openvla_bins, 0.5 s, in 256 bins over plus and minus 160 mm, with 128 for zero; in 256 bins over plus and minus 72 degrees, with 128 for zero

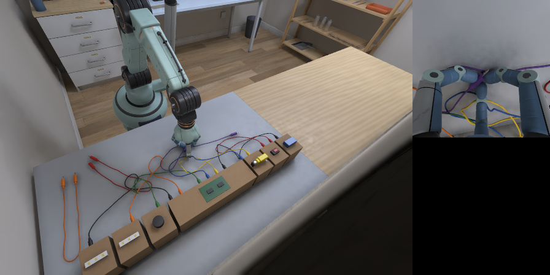R -78 46 770, -6 63 77, 94 29 -17, 11, tips 0 -15 132, 11 8 132, -10 6 131. Base. Camera 636, 6 -63 -78

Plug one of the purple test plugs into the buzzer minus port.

140 101 149 128 128 128 0 128 128 128 128 128 128 128 128 129 128 128 128
